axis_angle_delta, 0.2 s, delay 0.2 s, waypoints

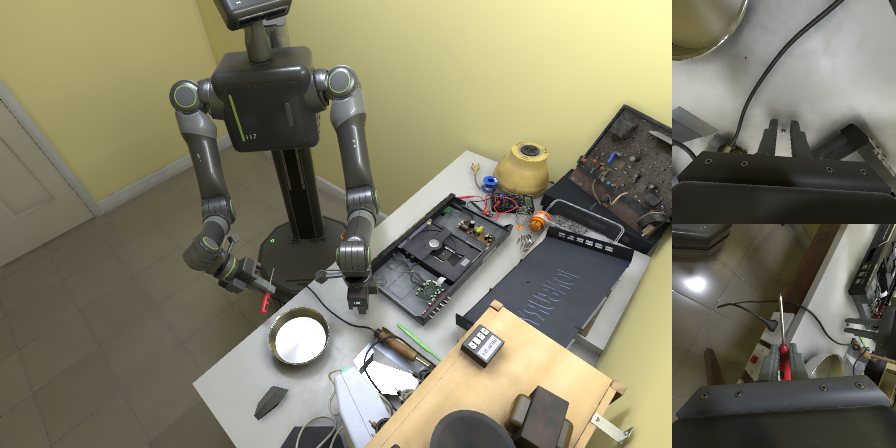R 584 -2 43, 1 60 -80, 7 79 60, 14. L 627 253 14, 0 7 -100, -100 10 0, 18. Camera 1127 253 846, -70 -6 -72, 0 100 -9

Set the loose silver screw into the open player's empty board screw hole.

right position: 0.0 0.0 0.0; rotation: -0.26 0.81 0.52 0.8; gripper: 0.1
left position: 0.0 0.1 -0.1; rotation: 0.37 -0.91 0.19 0.1; gripper: 1.2
